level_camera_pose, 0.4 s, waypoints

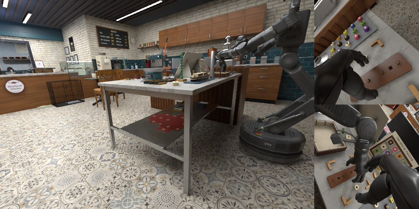R 893 -78 1707, 0 100 0, -100 0 9, 65, tips 15 6 124, 24 87 125, 6 87 126, -10 40 66, -22 39 59. L 814 91 1709, 0 100 -1, -65 -1 -76, 71, tips 15 -4 124, 24 -90 125, 7 -90 125, -10 -40 66, -21 -39 59. Base. Camera 934, -1 27 96, 100 4 0
R723481677500600500400500509065t500500500i500500500m500500500r500500500l500500500 L704523677500600499435499424071t500500500i500500500m500500500r500500500l500500500 B500500500

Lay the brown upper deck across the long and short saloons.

R723481676500600500400500509066l501500499 L703530677500600500436500423070t500499500l500500501
